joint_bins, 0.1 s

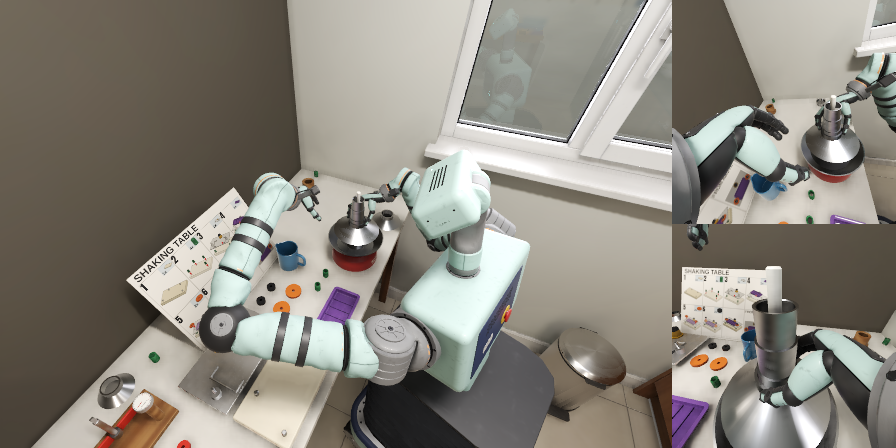R joints 37 26 6 132 99 -119 93, 454 -124 185, -9 68 -73, 99 14 1, 51, tips 13 8 104, 18 71 105, 4 72 105. L joints 96 66 -49 107 131 -76 63, 468 52 330, -31 -41 -86, -80 60 1, 53, tips 13 -6 105, 18 -72 106, 3 -72 106. Torso joints 185. Base. Camera -19 501 898, 49 -54 -69, -73 -68 0

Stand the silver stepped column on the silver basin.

126 126 128 128 126 129 125 115 128 128 128 128 128 128 128 128 128 128 128 128 128 128 128 128 169 128 128 128 128 128 128 128 128 128 128 128 128 128
